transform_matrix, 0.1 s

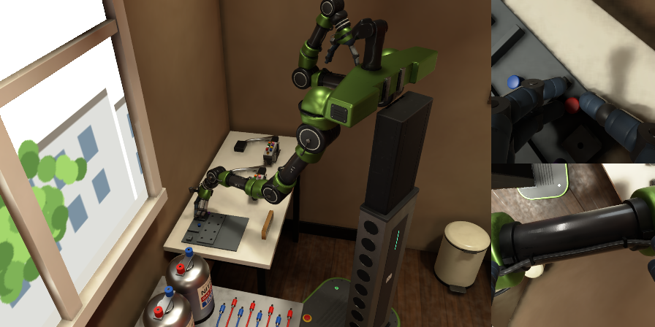R 275 -196 1551, 0 0 -100, 100 0 0, 126, tips 0 -75 146, 12 74 147, -12 74 147. L 649 390 878, -5 56 -82, 92 -29 -26, 11, tips 0 14 145, 12 -14 147, -12 -14 147. Base. Camera -663 1274 2261, 60 -56 -58, -71 -70 -5
right matrix: 0.000 1.000 -0.003 0.275 1.000 0.000 0.000 -0.196 0.000 -0.003 -1.000 1.551; gripper: 0.126; thumb: 0.000 -0.075 0.146; index: 0.012 0.074 0.147; middle: -0.012 0.074 0.147
left matrix: 0.386 0.921 -0.048 0.649 0.771 -0.294 0.565 0.390 0.506 -0.255 -0.824 0.878; gripper: 0.011; thumb: 0.000 0.014 0.145; index: 0.012 -0.014 0.147; middle: -0.012 -0.014 0.147
base: 0.000 0.000 0.000

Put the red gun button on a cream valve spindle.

right matrix: 0.001 1.000 -0.003 0.275 1.000 -0.001 0.000 -0.196 0.000 -0.003 -1.000 1.551
left matrix: 0.387 0.921 -0.048 0.649 0.771 -0.294 0.565 0.391 0.506 -0.255 -0.824 0.877; gripper: 0.009; thumb: 0.000 0.012 0.146; index: 0.012 -0.010 0.147; middle: -0.012 -0.010 0.147
